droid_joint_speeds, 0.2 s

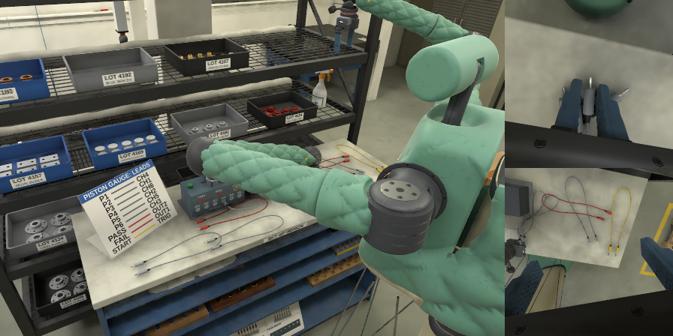R joints 159 75 -135 105 -70 108 -154, 600 -589 552, 0 0 -100, 0 -100 0, 110. L joints 85 4 -112 109 -90 72 80, 465 -198 17, -20 9 -98, 41 91 0, 17. Torso joints 786. Camera -20 901 957, 49 -68 -55, -80 -60 3

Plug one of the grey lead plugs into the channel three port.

[0.00, 0.00, 0.00, 0.00, 0.00, 0.00, 0.00, 0.00, 0.00, 0.00, 0.00, -0.03, 0.01, 0.00, -0.02, 0.84, 0.000]
